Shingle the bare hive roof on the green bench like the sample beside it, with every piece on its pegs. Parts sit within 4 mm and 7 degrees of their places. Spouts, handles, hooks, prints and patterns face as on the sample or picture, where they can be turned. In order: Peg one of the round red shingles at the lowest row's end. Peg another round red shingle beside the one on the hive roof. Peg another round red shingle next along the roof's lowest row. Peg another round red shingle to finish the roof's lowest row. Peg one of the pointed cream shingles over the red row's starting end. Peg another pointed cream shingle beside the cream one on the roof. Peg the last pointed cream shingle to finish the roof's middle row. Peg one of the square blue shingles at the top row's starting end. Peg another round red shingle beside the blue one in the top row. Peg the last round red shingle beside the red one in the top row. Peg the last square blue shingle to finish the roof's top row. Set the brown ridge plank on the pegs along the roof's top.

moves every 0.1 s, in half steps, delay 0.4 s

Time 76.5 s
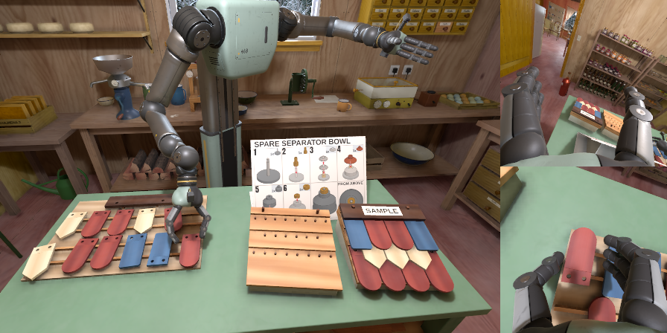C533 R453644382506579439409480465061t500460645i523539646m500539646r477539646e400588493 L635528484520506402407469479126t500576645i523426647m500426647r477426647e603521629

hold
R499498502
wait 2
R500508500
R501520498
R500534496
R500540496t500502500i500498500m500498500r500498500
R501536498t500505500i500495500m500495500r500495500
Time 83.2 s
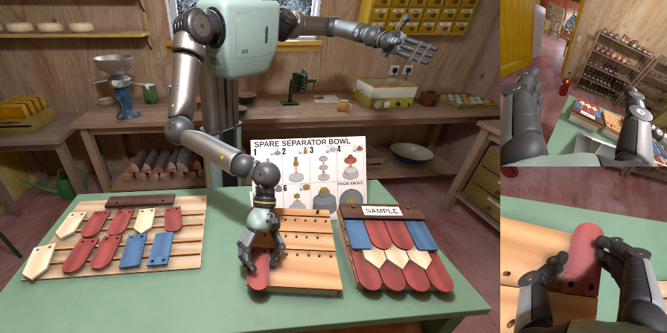C533 R506644358494579440405477480043t500466645i523527646m500527646r477537648e438589448 L635528484520506402407469479126t500576645i523426647m500426647r477426647e603521629

R494470504t500494500i500510501m500510500r500506500
R474462516500498496500r500504499
R450460528499496493500i500506500r500500499
R429470538500494491500
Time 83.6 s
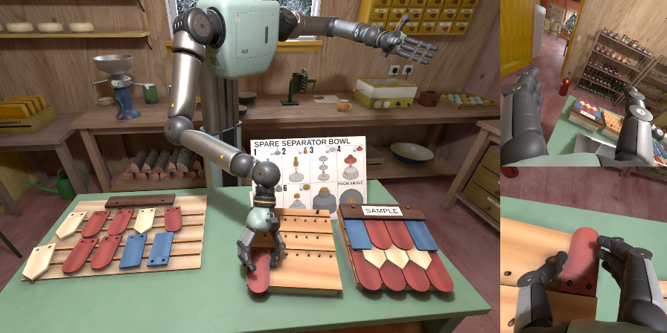C533 R506643358494579440405477480046t500465645i523528646m500529647r477537647e438589449 L635528484520506402407469479126t500576645i523426647m500426647r477426647e603521629

R421480541498492490500r500497500e435518575
R418490542497490492500e437514585
R418496542497488492500e445512591
R417500543496488494500e450508594
